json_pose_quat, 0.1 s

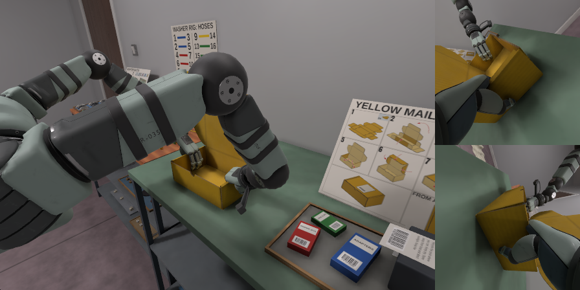R 540 -116 876, 40 21 -89, -6 98 20, 3, tips 10 33 103, 17 48 103, 4 50 105, -10 52 102. L 526 128 873, 0 0 -100, -10 99 0, 4, tips 12 -39 102, 17 -55 104, 3 -56 103, -10 -57 101. Base. Camera 109 -563 1317, 57 71 -41, 76 -65 -6
{"right": {"position": [0.540, -0.116, 0.876], "rotation": [0.209, -0.010, 0.972, 0.107], "gripper": 0.003, "thumb": [0.010, 0.033, 0.103], "index": [0.017, 0.048, 0.103], "middle": [0.004, 0.050, 0.105], "ring": [-0.010, 0.052, 0.102]}, "left": {"position": [0.526, 0.128, 0.873], "rotation": [0.000, 0.051, -0.999, -0.002], "gripper": 0.004, "thumb": [0.012, -0.039, 0.102], "index": [0.017, -0.055, 0.104], "middle": [0.003, -0.056, 0.103], "ring": [-0.010, -0.057, 0.101]}, "base": [0.000, 0.000, 0.000]}

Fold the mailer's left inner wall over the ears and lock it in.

{"right": {"position": [0.541, -0.117, 0.858], "rotation": [0.214, -0.010, 0.972, 0.102], "gripper": 0.000, "thumb": [0.019, 0.069, 0.079], "index": [0.017, 0.030, 0.094], "middle": [0.004, 0.038, 0.099], "ring": [-0.010, 0.046, 0.100]}, "left": {"position": [0.529, 0.120, 0.871], "rotation": [-0.001, 0.049, -0.999, 0.005], "gripper": 0.000, "thumb": [0.018, -0.074, 0.076], "index": [0.017, -0.038, 0.097], "middle": [0.004, -0.050, 0.101], "ring": [-0.010, -0.053, 0.100]}, "base": [0.000, 0.000, 0.001]}
